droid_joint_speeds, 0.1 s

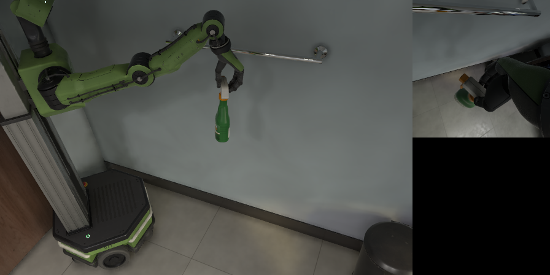R joints 98 23 28 -112 -18, 621 -398 1037, -40 2 -92, 91 -10 -40, 20, tips 15 33 124, 22 69 125, 5 66 125, -12 63 121. Torso joints 504. Camera 299 -1367 1684, 18 74 -65, 94 -32 -11

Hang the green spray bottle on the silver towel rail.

[0.20, -0.06, 0.01, 0.18, 0.80, 0.95, 0.000, 0.000, 0.000, 0.000, 0.000, 0.000, 0.000, 0.000, 0.000, 0.000, 0.000, 0.000, 0.000]
